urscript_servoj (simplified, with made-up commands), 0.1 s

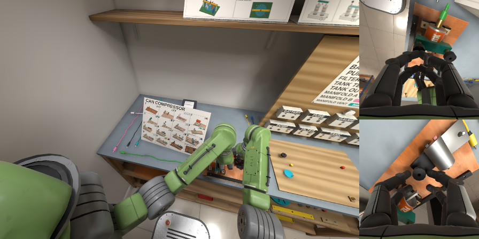R joints 5 -23 76 54 128 137 -105, 471 -230 70, 0 0 -100, -66 -75 0, 31, tips 18 -24 147, 18 24 147, -18 24 146, -18 -24 147. L joints -42 -12 71 60 58 -134 -72, 406 -141 142, 7 -25 -97, 97 23 1, 0, tips 18 4 145, 18 -5 146, -18 -5 146, -18 5 146. Torso joints 765. Base. Camera 107 18 750, 65 15 -74, 23 -97 0
right: servoj([0.0823, -0.3997, 1.3298, 0.9460, 2.2359, 2.3958, -1.8344])
right: rq_move(192)
right: set_thumb([0.018, -0.024, 0.147])
right: set_index([0.018, 0.024, 0.147])
right: set_middle([-0.018, 0.024, 0.146])
right: set_ring([-0.018, -0.024, 0.147])
left: servoj([-0.7266, -0.2026, 1.2307, 1.0425, 1.0180, -2.3407, -1.2590])
left: rq_move(255)
left: set_thumb([0.018, 0.004, 0.145])
left: set_index([0.018, -0.005, 0.146])
left: set_middle([-0.018, -0.005, 0.146])
left: set_ring([-0.018, 0.005, 0.146])
set_torso([0.765])
set_base([0.000, 0.000, 0.0000])

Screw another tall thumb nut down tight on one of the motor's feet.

right: servoj([0.1043, -0.4453, 1.4169, 0.8726, 2.2757, 2.3393, -2.2980])
right: set_thumb([0.018, -0.023, 0.147])
right: set_index([0.018, 0.023, 0.147])
right: set_middle([-0.018, 0.023, 0.147])
right: set_ring([-0.018, -0.023, 0.147])
left: servoj([-0.7217, -0.2069, 1.2044, 1.0518, 1.0073, -2.3140, -1.2802])
left: set_thumb([0.018, -0.013, 0.137])
left: set_index([0.018, 0.022, 0.131])
left: set_middle([-0.018, 0.019, 0.132])
left: set_ring([-0.018, -0.019, 0.132])
set_base([0.000, 0.000, -0.0001])
